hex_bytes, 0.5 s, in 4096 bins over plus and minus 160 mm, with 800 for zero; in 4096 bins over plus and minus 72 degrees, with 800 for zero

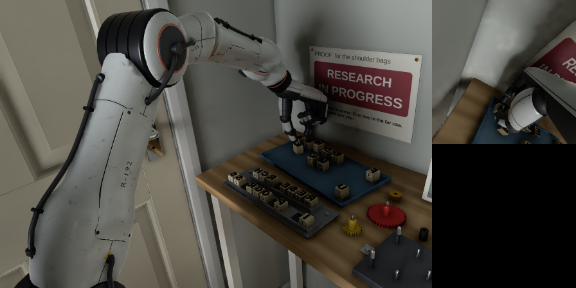R 186 455 894, 0 100 -1, 88 0 47, 13, tips 22 42 176, 22 91 178, 9 62 105, -14 57 94, -30 56 84. Camera 494, -7 45 89, 99 15 0

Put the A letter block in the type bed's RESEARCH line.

7FE802837800800800FFF8038597ED80E79D7F38028097EF8018037F080A8007F2
